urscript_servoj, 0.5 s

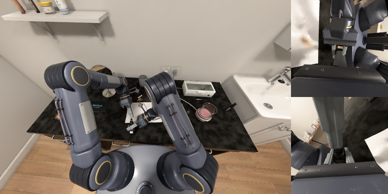R joints -44 65 -34 117 89 80 62, 286 109 77, -37 85 -38, 71 0 -71, 32. L joints -12 43 -7 96 12 84 104, 342 90 134, -68 -31 -67, -71 0 71, 0. Torso joints 443. Head 0 52. Camera 48 1 710, 62 0 -79, 0 -100 0
servoj([-0.7655, 1.1399, -0.5849, 2.0333, 1.5555, 1.3954, 1.0808]) # right
rq_move(182) # right
servoj([-0.2104, 0.7458, -0.1296, 1.6841, 0.2008, 1.4609, 1.8167]) # left
rq_move(255) # left
set_torso([0.443])
set_head([0.0002, 0.9061])

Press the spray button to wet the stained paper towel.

rq_move(255) # right
servoj([-0.2060, 0.7500, -0.1328, 1.7453, 0.2001, 1.3960, 1.7973]) # left
rq_move(254) # left
